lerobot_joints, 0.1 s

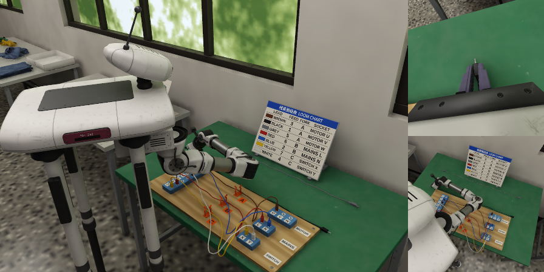R joints -5 66 -96 105 -106 47 -13, 390 547 36, -34 61 -71, 86 50 1, 12. Torso joints 674. Base. Camera 116 -1170 1080, 18 86 -48, 97 -23 -5
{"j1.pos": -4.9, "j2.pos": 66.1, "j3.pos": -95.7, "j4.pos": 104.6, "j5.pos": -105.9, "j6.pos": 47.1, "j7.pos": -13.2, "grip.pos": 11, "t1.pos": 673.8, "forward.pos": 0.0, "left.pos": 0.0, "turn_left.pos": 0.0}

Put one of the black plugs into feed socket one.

{"j1.pos": -7.4, "j2.pos": 72.3, "j3.pos": -93.7, "j4.pos": 106.1, "j5.pos": -103.7, "j6.pos": 55.0, "j7.pos": -7.8, "grip.pos": 0, "t1.pos": 673.8, "forward.pos": 0.0, "left.pos": 0.0, "turn_left.pos": 0.0}
